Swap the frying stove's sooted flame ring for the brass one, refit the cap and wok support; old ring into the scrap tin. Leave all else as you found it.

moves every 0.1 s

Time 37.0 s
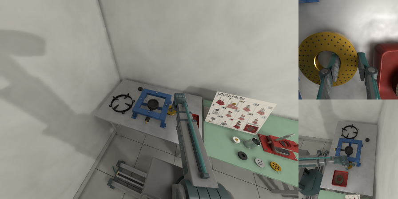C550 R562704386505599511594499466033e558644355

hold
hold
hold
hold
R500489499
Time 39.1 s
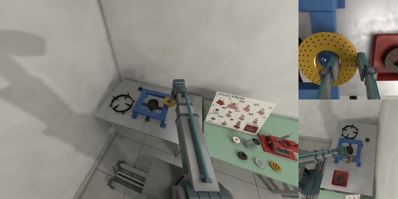C550 R551673389504599512596499472033e549618358

R432504520500487501500
R436509519500487501500
R440514518500488501500
R448516515500489501500
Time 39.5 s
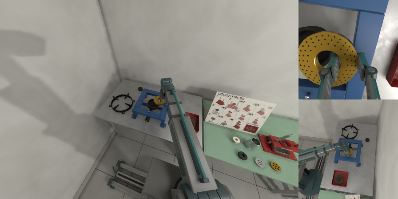C550 R531675396503599512599499486033e533620364

R457516512500491501500
R472510508
R485505504
hold
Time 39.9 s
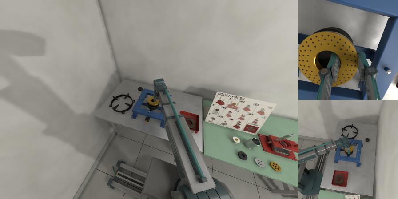C550 R520680399502599512600499494033e524624367

hold
hold
hold
R500502499
R500505499
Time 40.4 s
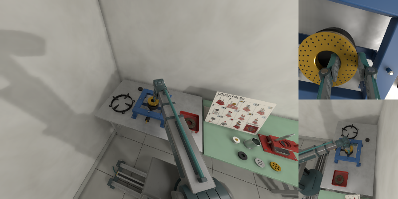C550 R520680399502599512600499494033e524624368

R500508499
R500510499
R500510500
R500509499
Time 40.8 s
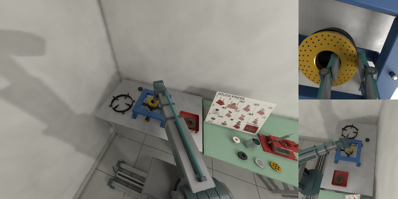C550 R520684399502599512600499494033e524627367

R500506500
hold
hold
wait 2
R500500499500500500519
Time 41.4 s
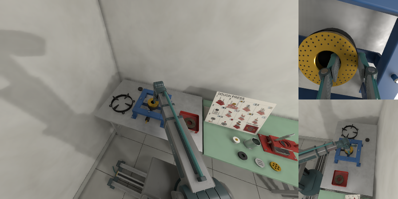C550 R520686399501599512600499494033e524629367

hold
hold
hold
hold
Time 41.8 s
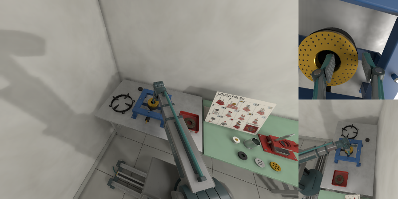C550 R520686399502599512600499494052e524629367

hold
R500493500
R500481500
R495472508502501500500
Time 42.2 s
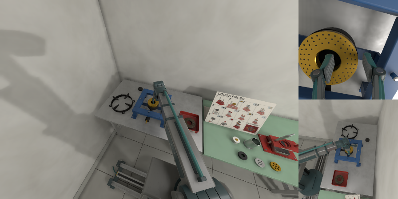C550 R520684399501599512600499494052e524627367

R486470521506502499500
R475476537510502499526
R467485550512503498500
R462491557513503498500
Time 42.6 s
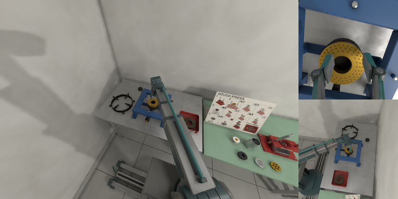C550 R514676407503598520600499492054e518621372

R460496561513504498500
R459498562513504498500
R459499562513503498500
R459499562514503498500
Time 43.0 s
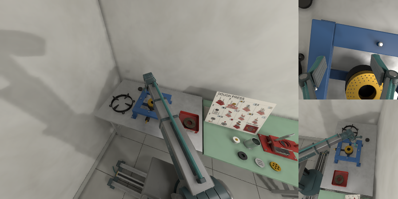C550 R502675426506594532599498487078e505622384

R458499561514503499500
R459501561514504499500
R458503561514504499500
R460509561515504498500
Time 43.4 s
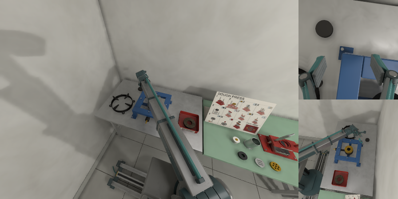C550 R490675443509589544599498484078e492625396

R461517559516504498500
R465529552516504498500
R471543543517504498500
R479549531516503498500
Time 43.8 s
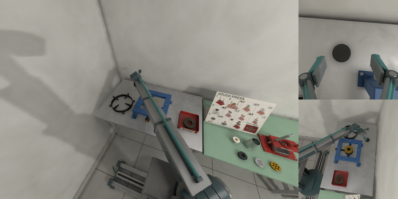C550 R478682463514580559598499478078e479636406

R488548518513503498500
R495537508509502499500
R498522502
hold
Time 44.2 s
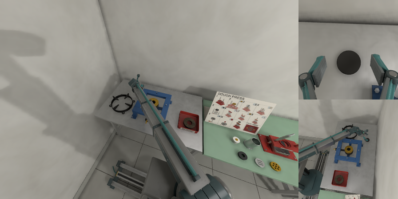C550 R475695467517572567597500476078e475651406

hold
hold
hold
hold
R501510504
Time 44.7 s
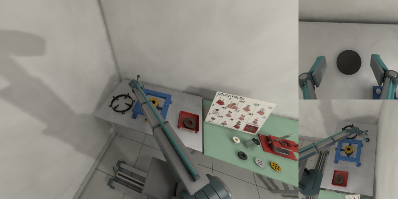C550 R475696467517572568597500476078e475652406

R502519507
R502525509
R502525507
R501521504
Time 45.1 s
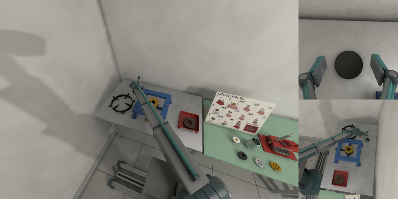C550 R475702470517572568597500476078e475657408

R500517502
R500511501
R500505500
hold
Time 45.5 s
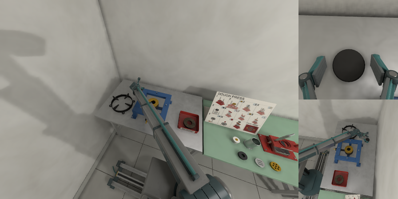C550 R475706470517572568597500476078e476661409

R500500500500500500460
R500500500500500500460
R500500500500500500460
R500500500500500500460
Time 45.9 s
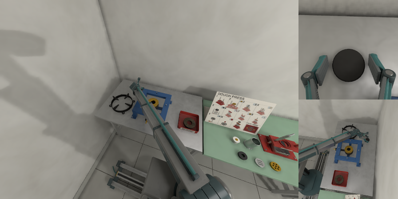C550 R475706470517572568597500476066e476661409

R500500500500500500460
R500500500500500500490
R500499500500500500490
R500492500500500500490
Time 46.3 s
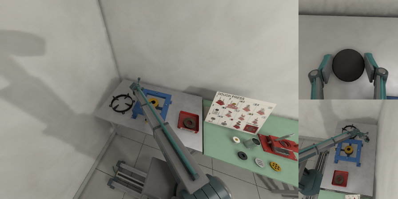C550 R475706470517572568597500476057e476661409

R500483500
R500474500
R500470499
R500476499
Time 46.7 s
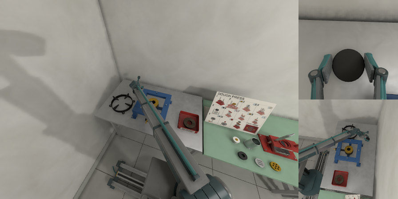C550 R475700470517572568597500476057e476656409

hold
hold
hold
hold
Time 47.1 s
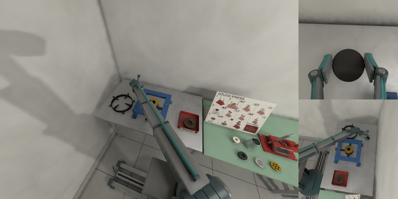C550 R475697470517572568597500476057e476653409

R503488494
R506475487500499500500
R511459478500498500500
R515449470500497500500
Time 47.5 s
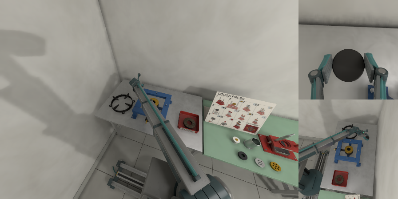C550 R477689466516572568597500477057e477648405

R519444464500497500500
R522446458500497500500
R525451452500497500500
R528460447500497500500
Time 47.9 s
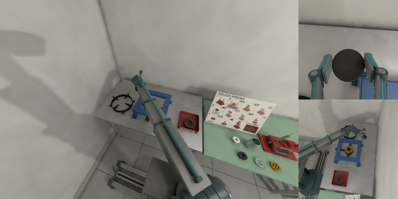C550 R484673453514572568598500480057e485633393

R531473442500497500500
R532485439501497500500
R533498436501497500500
R533506435500497500500
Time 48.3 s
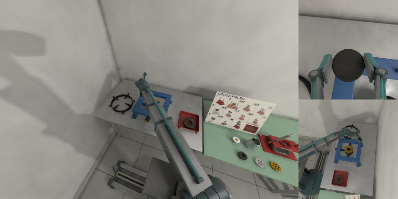C550 R494669434511571569599500484057e495628374

R533511435500497500500
R533513436500497500500
R533513436500497499500
R532512438
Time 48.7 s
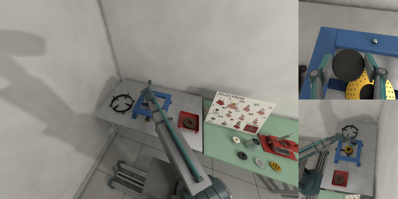C550 R503672416509571570599500486057e506631353

R528510445500498500500
R522508456499498500500
R514505472
R507502485
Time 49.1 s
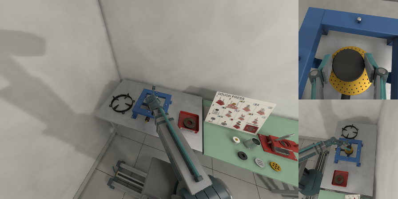C550 R511675401508572569599500489057e514633338

R503501495500500500500
hold
hold
hold
R500503499
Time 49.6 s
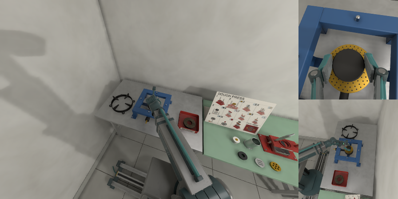C550 R511676400508572569599500489057e515633337

R500507499
R500510499
R500512499
R500512499
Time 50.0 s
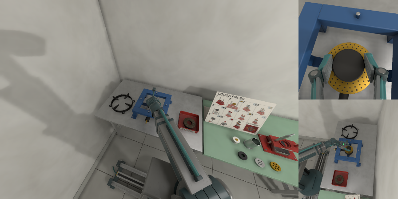C550 R511679400508572569599500489057e515636337

R500511499
R500508500
hold
hold
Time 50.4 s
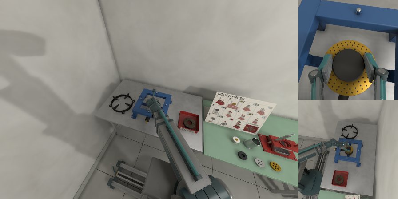C550 R511681400508572569599500489057e515638337

hold
R500501500500500500521
hold
hold
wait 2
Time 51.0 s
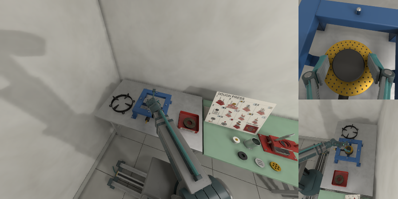C550 R511682400508572569599500489069e515638337

hold
R500497500
R500487500
R497476500
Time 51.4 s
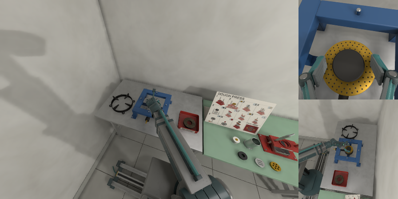C550 R511681400508572569599500489078e515638337

R483473500503503499500
R465477501506506498460
R447488501509508497460
R436497502510509496460
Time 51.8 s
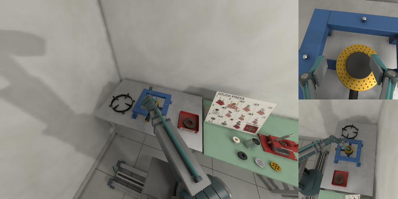C550 R503674400512568572599499484072e506633337

R431503501511509496460
R428506501510509497468
R428507501510508497500
R427508501510508497500
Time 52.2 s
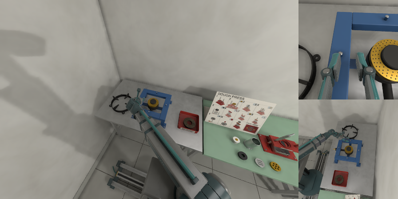C550 R481675401522559577597497474028e483639336

R428508501510509497500
R428509501510509497500
R428509501510509497500
R428511501510509497500
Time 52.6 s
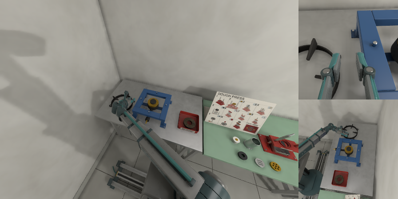C550 R459677401532550581594497465028e458646337

R429513501510509497500
R429516501510509497500
R432521501510509496500
R436526501510508496500
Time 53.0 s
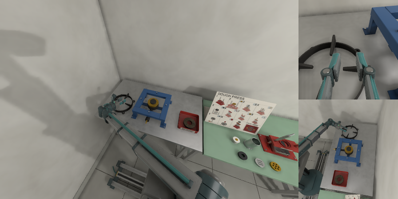C550 R437682401541540582590498456028e433655339

R447527501509507497500
R459526500507506498500
R476518500
R487511500
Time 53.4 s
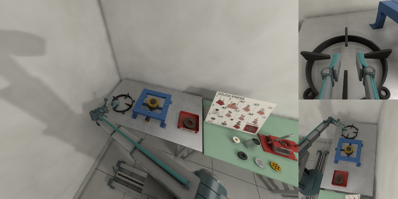C550 R424689402548532582586500450028e415666341

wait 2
R500500500500500500500
hold
R501501500
R502510504501500499500
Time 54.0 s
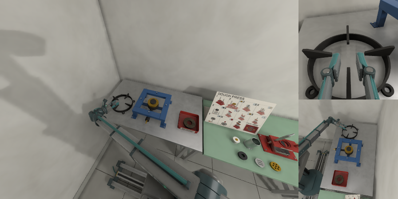C550 R422691402549531582586500449028e413668341

R504520508502500499500
R505528511503500498500
R506532511
R505531509
